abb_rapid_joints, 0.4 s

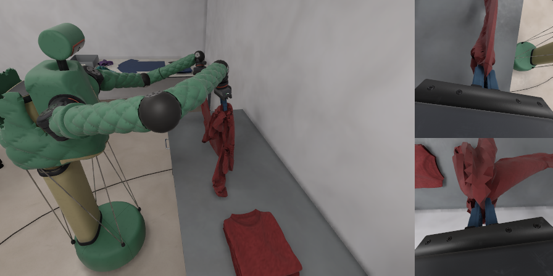R joints 117 39 -107 101 99 -80 49, 816 -140 1301, 21 0 -98, -19 98 -4, 8. L joints 55 54 -30 89 101 -102 120, 809 441 1210, 0 -59 -81, -100 0 0, 3. Torso joints 783. Base. Camera 488 -1086 1814, 20 79 -58, 98 -21 5
T_ROB_R: MoveAbsJ [117.1,38.7,-106.6,101.4,99.5,-80.5,48.9], vmax, fine, tool0;
T_ROB_R: g_MoveTo 7.6;
T_ROB_L: MoveAbsJ [54.5,54.1,-29.7,89.1,101.2,-102.1,120.5], vmax, fine, tool0;
T_ROB_L: g_MoveTo 3.0;
Set_torso [783.1];
Set_base [0.0,0.0,0.0];

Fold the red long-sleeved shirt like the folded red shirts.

T_ROB_R: MoveAbsJ [112.8,33.4,-107.5,99.7,99.2,-78.1,52.2], vmax, fine, tool0;
T_ROB_R: g_MoveTo 5.0;
T_ROB_L: MoveAbsJ [54.8,55.6,-30.0,87.1,100.3,-103.6,117.6], vmax, fine, tool0;
T_ROB_L: g_MoveTo 4.4;
